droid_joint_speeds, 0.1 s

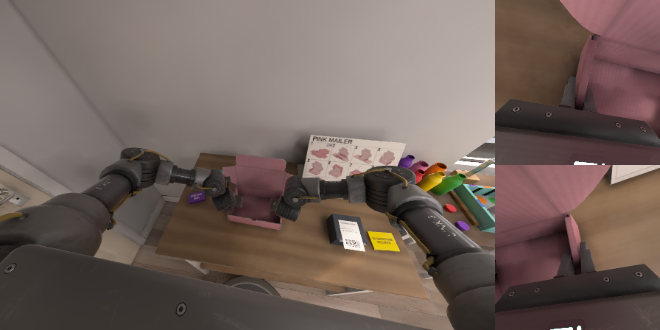R joints 67 11 -111 94 -60 -54 -10, 505 -84 54, 50 -1 -87, -3 -100 -1, 12. L joints 62 24 -107 95 -45 -51 -34, 503 145 26, 44 -3 -90, -3 -100 2, 9. Torso joints 878. Base. Camera 126 13 769, 64 11 -76, 17 -99 0

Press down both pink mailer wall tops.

[0.00, 0.00, 0.00, 0.00, 0.00, 0.00, 0.00, 1.00, 0.00, 0.00, 0.00, 0.00, 0.00, 0.00, 0.00, 1.00, 0.000, 0.000, 0.000, 0.00]
